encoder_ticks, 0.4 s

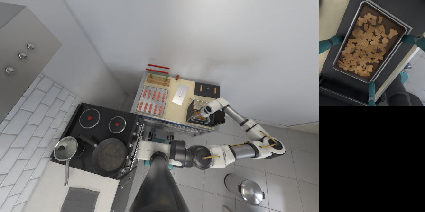R joints 93 80 -111 118 -98 74 44, 366 -340 29, -1 0 -100, -100 9 1, 134, tips 0 -74 199, 64 36 199, -64 37 199. Torso joints 405. Camera 42 -3 1045, 36 6 -93, 14 -99 -1
3106,2956,791,3385,929,2888,2546,134,0,-74,199,64,36,199,-64,37,199,405

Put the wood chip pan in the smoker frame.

3129,2964,811,3395,954,2930,2546,110,0,-60,200,48,28,200,-49,29,200,405
